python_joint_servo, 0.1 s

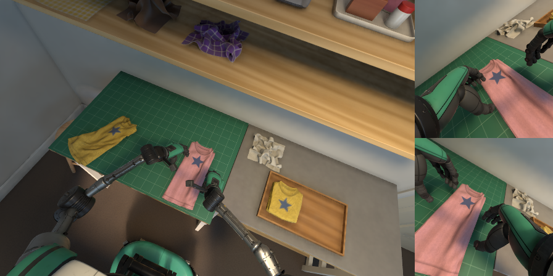R joints 104 45 -105 109 58 -57 82, 549 -82 88, -2 22 -98, 100 -3 -3, 59, tips 15 11 125, 21 85 125, 4 85 125, -13 87 122, -28 89 109. L joints 54 27 -39 94 43 -73 29, 603 67 91, -1 -24 -97, -97 26 -5, 63, tips 15 -8 125, 21 -86 126, 4 -86 125, -13 -86 122, -27 -88 109. Torso joints 228. Base. Camera 265 -93 1007, 48 9 -87, 38 -92 12
right.servo_j([1.821, 0.794, -1.827, 1.908, 1.009, -0.992, 1.437])
right.gripper.move(0.059)
right.move_thumb(0.015, 0.011, 0.125)
right.move_index(0.021, 0.085, 0.125)
right.move_middle(0.004, 0.085, 0.125)
right.move_ring(-0.013, 0.087, 0.122)
right.move_little(-0.028, 0.089, 0.109)
left.servo_j([0.946, 0.467, -0.676, 1.647, 0.751, -1.274, 0.512])
left.gripper.move(0.063)
left.move_thumb(0.015, -0.008, 0.125)
left.move_index(0.021, -0.086, 0.126)
left.move_middle(0.004, -0.086, 0.125)
left.move_ring(-0.013, -0.086, 0.122)
left.move_little(-0.027, -0.088, 0.109)
torso.move(0.228)
base.move(0.000, 0.000, 0.000)

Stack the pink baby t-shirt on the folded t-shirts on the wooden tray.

right.servo_j([1.781, 0.788, -1.826, 1.852, 0.992, -0.882, 1.363])
right.gripper.move(0.062)
right.move_thumb(0.015, 0.008, 0.125)
right.move_index(0.021, 0.084, 0.126)
right.move_ring(-0.013, 0.085, 0.122)
right.move_little(-0.028, 0.090, 0.108)
left.servo_j([0.911, 0.454, -0.681, 1.664, 0.716, -1.255, 0.564])
left.gripper.move(0.057)
left.move_thumb(0.015, -0.014, 0.125)
left.move_index(0.021, -0.083, 0.126)
left.move_middle(0.004, -0.085, 0.125)
left.move_little(-0.027, -0.087, 0.109)
